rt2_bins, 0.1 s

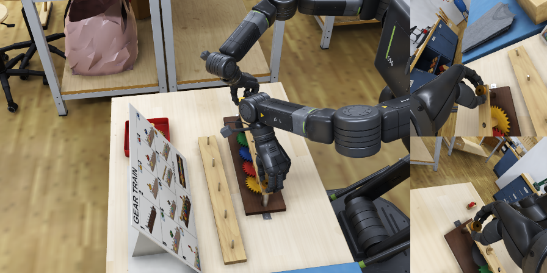R 481 -183 110, 0 0 -100, -87 -50 0, 25, tips 15 27 124, 24 67 125, 6 67 125, -10 40 66, -22 39 59. L 481 188 109, 1 0 -100, 35 -94 0, 24, tips 15 -26 125, 24 -64 125, 6 -65 126, -10 -40 66, -22 -39 59. Base. Camera 739 968 1084, -8 -71 -70, -99 13 -2

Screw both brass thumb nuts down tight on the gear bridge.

0 128 128 128 128 128 124 237 128 133 126 128 125 127 128 125 127 128 128 128 128 128 127 128 128 128 128 128 124 229 129 122 126 128 131 127 128 130 127 128 128 126 129 128 127 128 128 128
